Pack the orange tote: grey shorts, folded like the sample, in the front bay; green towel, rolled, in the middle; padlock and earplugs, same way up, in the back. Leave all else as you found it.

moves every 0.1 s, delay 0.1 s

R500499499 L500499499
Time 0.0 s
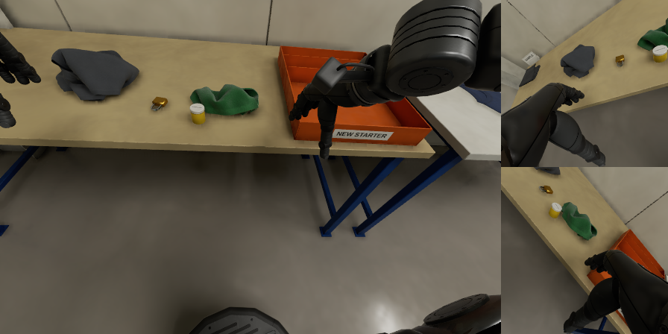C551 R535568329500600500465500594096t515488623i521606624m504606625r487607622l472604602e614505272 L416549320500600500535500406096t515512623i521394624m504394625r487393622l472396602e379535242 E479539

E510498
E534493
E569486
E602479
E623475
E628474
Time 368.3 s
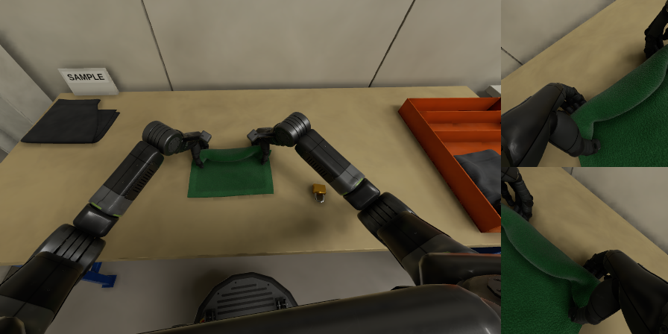C554 R509642368484598493469502595068t515506624i521590626m504588625r488589621l473588609e578611293 L459642364518598497495497400060t515492624i521418625m504416625r487415622l474417611e410608274 E492552

Rt500505500i500496500m500495500r500495500l500497499 Lt500496500i500505500m500505500r500505500l499496498
Rt500505500i500496500m500495500r500495500l500497500 Lt500496500i500504500m500505500r500505500l499496498
Rt500504500i500496500m500495500r500495500l500496500 Lt500496500i501504500m500505500r500505500l499492498
Rt500504500i500496500m500495500r500495500l500495500 Lt500496500i501504500m500505500r500505500
Rt500504500i500495500m500495500r500495500 Lt500495500i500504500m500505500r500505500
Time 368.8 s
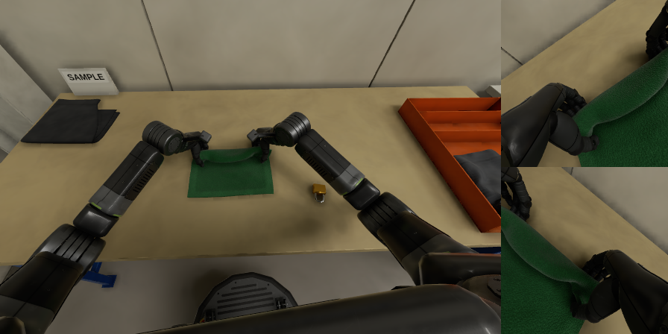C554 R509642368484598493469502595053t515514624i521583626m504580625r488581621l473583609e578611293 L459642364518598497495497400047t515486624i521425625m504424625r487423622l474416611e410608274 E492552

Rt500504500m500495500r500495500l500496500 Li500504500m500505500r500505500
Rt500504500i500495500m500495500r500495500l499496500 Lt500496500i500504500m500505500r500505500
Ri500495500m500495500r500495500l500496500 Lt500496500i500504500m500505500r500505500
Rt500504500i500494500m500495500r500495500l500496500 Lt500496500i500504500m500505500r500505500
Rt500504500i500494500m500495500r500495500l500495500 Lt500496500i500504500m500505500r500505500
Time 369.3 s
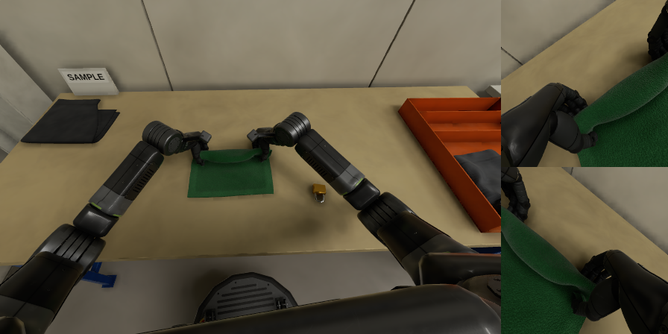C554 R509642368484598493469502595041t515519624i521577626m504573625r488573621l472575609e578611293 L459642364518598497495497400034t515480624i521431625m504431625r487431622l473410609e410608274 E492552

Rt500504500i500494500m500495500r500495500l500495500 Lt500496500i500504500m500505500r500505500
Rt500504500i500494500m500495500r500495500l500495500 Lt500495500i500504500m500505500r500505500
Rt500504500i500494500m500495500r500495500l500495500 Li500504500m500505500r500505500
Rt500504500i500493500m500495500r500495500l500495500 Lt500495500i500504500m500506500r500505500
Rt500505500i500493500m500495500r500495500l500495500 Lt500495500i500504500m500506500r500505500
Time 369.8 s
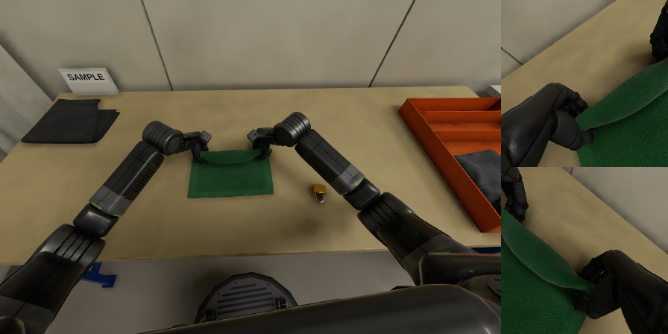C554 R509642368484598493469502595029t515523624i521568626m504566625r488566622l472568609e578611293 L459642364518598497495497400022t515474625i521436625m504438626r488438622l473410609e410608274 E492552

Rt500505500i500493500m500494500r500495500l500495500 Lt499495500i500505500m500506500r500505500
Rt500505500i500492499m500494500r500495500l500495500 Lt499495500i500505500m500506499r500505500
Rt500506500i500492499m500494500r500495500l500495500 Lt500494500i500505500m500507499r500506500
Rt500506499i500492499m500494499r500495500l500494500 Lt500494500i500506500m500507499r500506500
Rt500508499i500493499m500493499r500495500l500494500 Lt500493499i500506500m500507499r500506500
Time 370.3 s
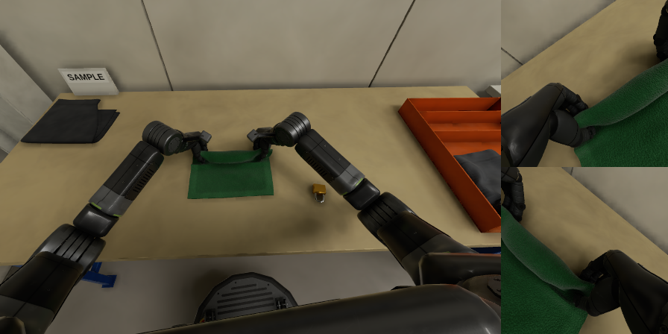C554 R509642368484598493469502595017t515527625i521560626m504559626r488558622l472560609e578611293 L459642364518598497495497400012t515470625i521442626m504445626r488446622l472410609e410608274 E492552

Rt500503499i500492499m500493499r500495500l500494500 Lt500496499i500507500m501508499r500505500
Ri499496499m500493499r500494500l501494500 Li500508498m501504498
Rm500493499r500494500l501494500 Lt500494498m501504498
Rm500493499r500494499 Lt501484496i499507497m500505497
Rt500511498i500493498m501497498 Lt502476493i498510496m500508496r500501499
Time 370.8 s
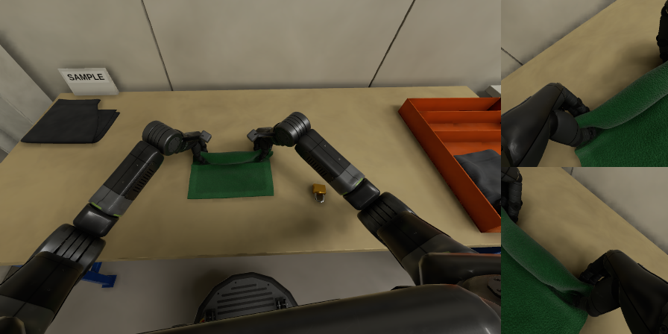C554 R509642368484598493469502595014t515525625i521557626m503553627r487551622l472551610e578611293 L459642364518598497495497400010t515472626i522447626m504448627r488452622l472410609e410608274 E492552

R501499499t501519496i500489497m501496497 Lt502471490i498513494m501509495
Rt502527492i499485495m501494496
Rt502528491i498485494m501492496
Ri498485494 L499499500l500501500
R501499500
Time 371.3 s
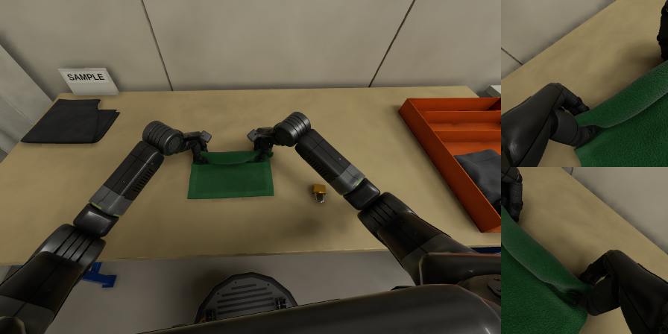C554 R509642368484598493469502595010t515528625i521555626m504552626r487549622l473549609e578611293 L459642364518598497495497400007t515469625i522447626m505448627r487452622l472410609e410609274 E492552

R501499501i500485494m500492496 L499499501
R501499502t502527491 L498499501l500501500
R501499502i499484494m500491496 L498499501l500502501
R502499502 L498499501
R502499502 L498499501
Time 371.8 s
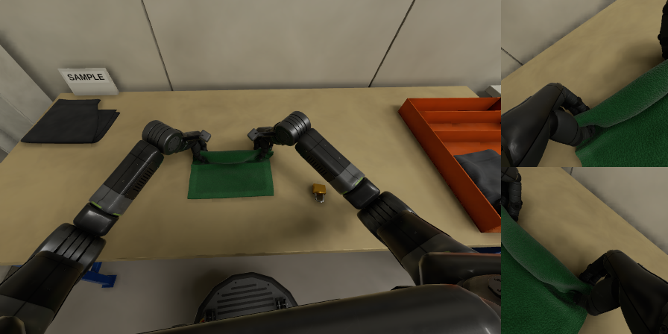C554 R509642369484598493469502595010t515528625i522554626m503552626r487549622l473549609e578610293 L459642365518598497495497400007t515469625i522447626m505448627r487452622l472412609e410608275 E492552

R502500502i498484494 Ll500499500
R502500502t502528491m501491496 L497499501
R502499502 Ll501498499
R502499502 L497499501
R503499502i497483494m502490496 L497499501
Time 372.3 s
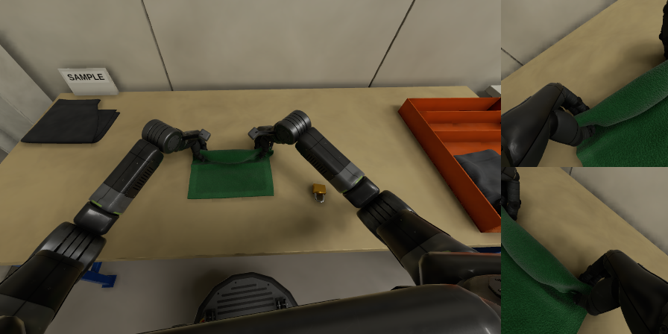C554 R509642370484598493469502595009t516528625i522554627m503551626r487549622l473549609e577610294 L458642366518598497495498400007t516469625i523447626m505448627r487452622l472412610e410608275 E492552

R503499502t502529490 L496499501
R503500503
R503500503i501484494 L496499500
R503499503 L495499501
R503499502500500499500 L495499501
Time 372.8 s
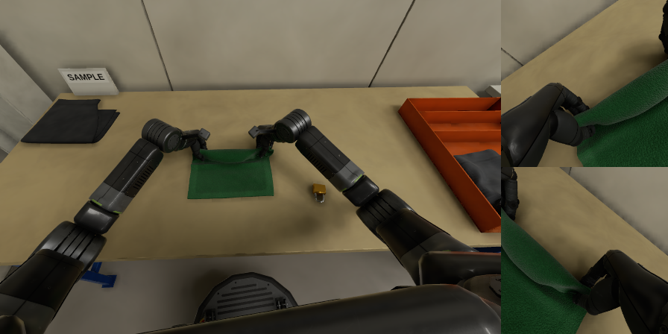C554 R509642371483598492469502595009t517528625i519552626m505551627r487549622l473549609e577610295 L458642366518598497495497400007t516468625i523446626m505448627r487452622l472413610e410608276 E492552

R503499502t499530490 L496499501
R503500502m499490495 L496499501
R503500503 L495499501
R503500503m500490495 L495499501
R504499503t498531490 L495499501
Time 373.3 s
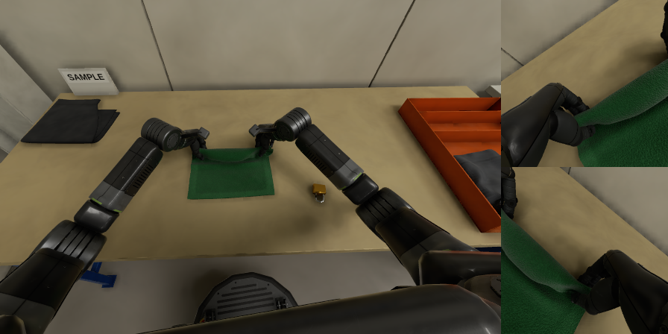C554 R510642372484598492469503595008t520527626i524552626m503550627r487548622l473549609e577609295 L458642367518598497495497400007t516468625i523446626m505448627r487452622l472413610e410607276 E492552

L495499501
R504499502 L495499501
R504500502i496483493 L495499501
R504500502
L495499500
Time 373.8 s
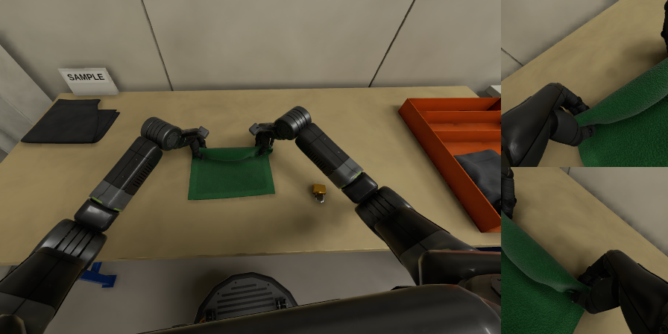C554 R510641373484598492469503595008t520528626i524553626m503550627r487548622l473549609e576609296 L457642368518598497495497400007t516468625i523446626m505448627r487452622l472413610e411607277 E492552

Rr500499500
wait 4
R504499498t496526491i494487495m501495496r500503501l498503501 L495498496t501477492i498511496m499507496r500498500l501500500
R504498495t495508497i496504500m500511500r499515502l498513503 L496497494t500491497i498498499m499495499r498486503l500501500
R504494494t494486499i498523500m500528500r499532502l497529502 L496493493t499508499i499487500m499479501r499476501l501511500
R504490494t495476499i498532498m500534498r500535499l501535499 L496489494t499514500i499483500m500478499l500507500
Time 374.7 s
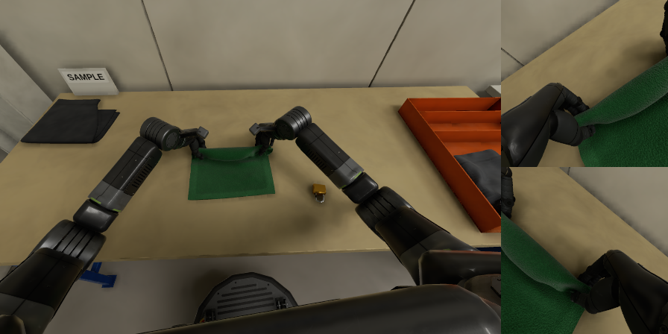C554 R510641373484598492469502595010t520530625i523556627m504553627r487552623l471553611e577609295 L457641367518598497495498400008t516468625i522444626m504446626r487450622l472414610e410607276 E492552

R502485496t496473499i498531497m501528497 L498484495t498517500i499482498m501481498r500485498
R500482497t499485499i498517498m501514498r502511498 L501482497t499510500i499488499m500492498l501502499
R499481499t500496499i499504499r501505499l501505498 L501482498i500495499m500498499r501495499l500500499
R498481498t500501500 L500483497t501500500m500501500l500500499
R496482498m500499500e500493508 L500483496t500499500i500501500e494494502
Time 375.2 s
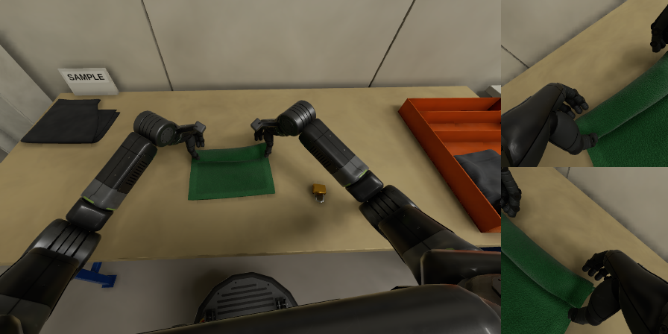C554 R511635371484598492469502595069t515505624i521589625m504588625r488586622l472588610e578607296 L456634366518598497495497400044t515482624i521424625m504423625r487426622l473423610e408606276 E492552

R493483497l500503499 L500484494
R490487497 L500488490
R486492497 L500493486
R485496497 L500496483501500499500
R485498496 L500498483
